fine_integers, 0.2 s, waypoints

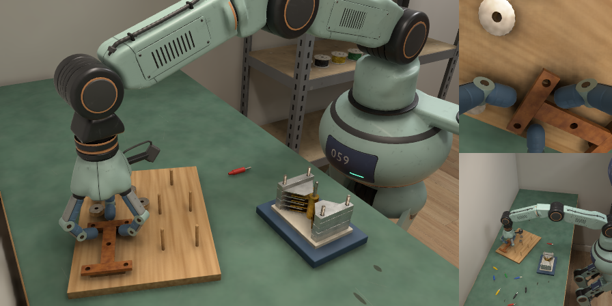R 664 -60 22, 0 0 -100, 53 85 0, 39, tips 0 -28 133, 23 14 132, -24 14 132. Base. Camera 890 457 497, -59 -62 -52, -74 67 3
66367,-5985,2182,8633,30200,51,3944,0,-2787,13274,2347,1389,13223,-2408,1433,13218,0,0,0

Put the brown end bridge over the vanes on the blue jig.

66370,-5988,2193,8634,30197,51,2848,0,-2087,13274,1947,1089,13323,-2008,1133,13318,-7,20,0
